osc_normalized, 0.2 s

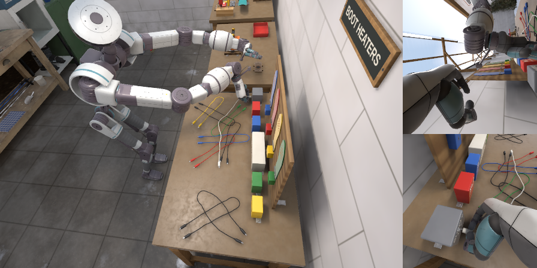R 909 163 27, 42 36 -83, -6 -90 -42, 0, tips 26 43 134, 28 69 136, 8 56 78. L 979 306 254, 81 -59 -7, 45 69 -57, 10, tips 24 -36 133, 26 -80 135, 8 -54 93. Base. Camera 864 -1039 1127, -17 60 -78, 98 13 -11

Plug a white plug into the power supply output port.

[0.000, 0.000, 0.000, 0.000, 0.000, 0.000, 1.00, 0.000, 0.000, 0.000, 0.000, 0.000, 0.000, 0.000, 0.000, 0.000, 0.000, 0.000, 0.000, 0.000, 0.000, 0.000, 0.84, 0.000, 0.000, 0.000, 0.000, 0.000, 0.000, 0.000, 0.000, 0.000, 0.000, 0.000, 0.000]
